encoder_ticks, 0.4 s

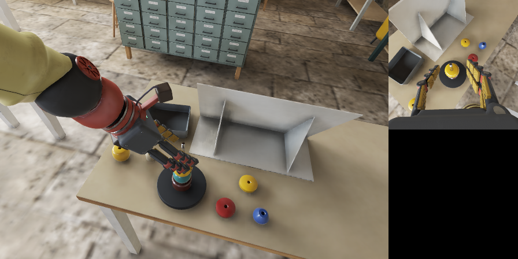R joints 34 8 45 86 -60 19 -98, 550 -448 199, 26 -52 -82, -89 -45 1, 76. Torso joints 254. Camera 255 -461 604, 67 -4 -74, 1 -100 6
2439,2140,2555,3025,1365,2263,939,76,254

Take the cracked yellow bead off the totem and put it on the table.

2434,2134,2598,3004,1322,2255,989,76,255
